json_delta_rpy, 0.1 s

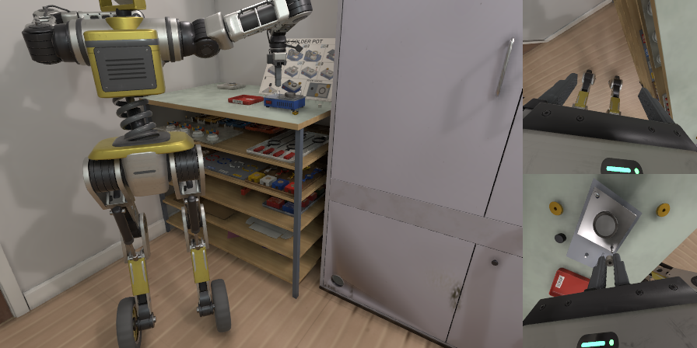R 258 -529 956, 0 0 -100, -99 14 0, 14. L 403 -1 1003, 0 0 -100, 0 -100 0, 110. Base. Camera -1044 -118 1156, 88 -22 -41, -26 -97 -3

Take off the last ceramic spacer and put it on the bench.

{"right": {"position": {"x": 17.5, "y": 10.6, "z": 1.2}, "rotation": {"roll": 0.0, "pitch": -0.1, "yaw": -5.1}, "grip": 0.00}}
